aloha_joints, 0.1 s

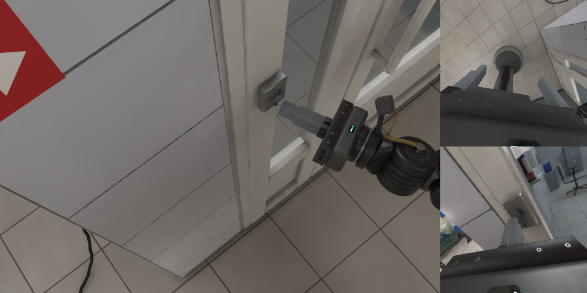R joints 97 132 -130 131 33 -14 82, 321 -651 1161, 93 -37 3, -34 -88 -33, 0. L joints 160 -2 -119 97 -43 65 -161, 387 -8 1358, 0 0 -100, 0 -100 0, 110. Torso joints 807. Camera 345 -326 1879, 10 -33 -94, -99 -12 -7
[2.789, -0.035, -2.079, 1.687, -0.755, 1.142, -2.810, 1.00, 1.692, 2.300, -2.263, 2.287, 0.584, -0.249, 1.439, 0.00, 0.807]

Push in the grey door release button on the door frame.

[2.789, -0.037, -2.080, 1.684, -0.755, 1.143, -2.811, 1.00, 1.695, 2.275, -2.255, 2.258, 0.577, -0.255, 1.460, 0.00, 0.807]
